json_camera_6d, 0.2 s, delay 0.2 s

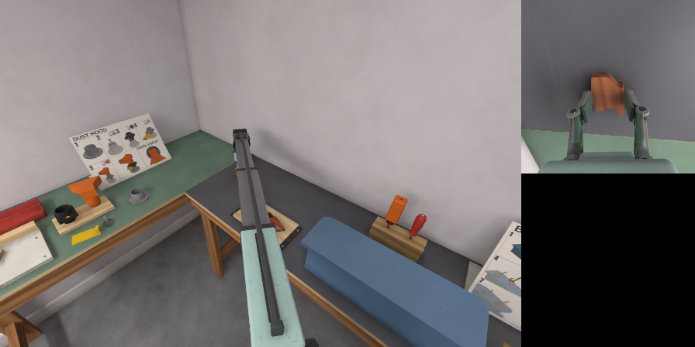R -104 -12 1342, 0 80 60, -53 51 -68, 51. Base. Camera 822, 0 -80 -60
{"arm": {"position": [-0.104, -0.012, 1.342], "rotation": [0.845, 0.318, -0.429, -0.534, 0.507, -0.677], "gripper": 0.051}, "base": [0.000, 0.000, 0.000]}

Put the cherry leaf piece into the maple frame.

{"arm": {"position": [-0.100, -0.033, 1.317], "rotation": [0.841, 0.322, -0.436, -0.542, 0.503, -0.673], "gripper": 0.038}, "base": [0.000, 0.000, 0.000]}
